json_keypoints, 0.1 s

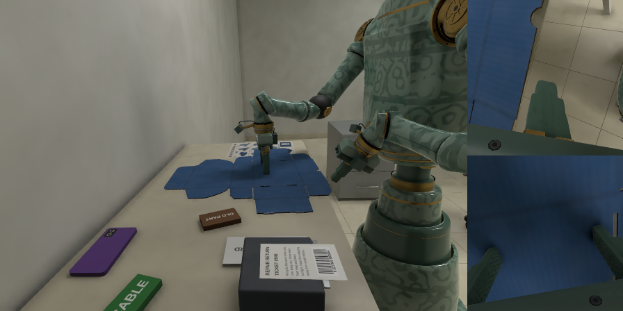R 486 -38 15, 0 0 -100, 1 -100 0, 100. L 280 84 7, 47 -35 -81, -86 1 -51, 0. Base. Camera 549 874 349, 5 -95 -30, -100 -2 -7
{"right": {"points": [486.0, -37.9, 134.9, 485.6, 22.0, 14.9, 487.1, -97.8, 14.9]}, "left": {"points": [223.5, 126.0, 104.0, 271.8, 84.5, 1.8, 289.0, 84.2, 12.0]}, "base": [0.0, 0.0, 0.000]}

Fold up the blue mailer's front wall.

{"right": {"points": [485.4, -38.0, 128.5, 484.0, 21.6, 8.4, 485.5, -98.4, 8.7]}, "left": {"points": [239.7, 116.6, 89.7, 287.3, 74.3, -12.5, 304.5, 73.7, -2.3]}, "base": [0.2, 0.1, 0.001]}
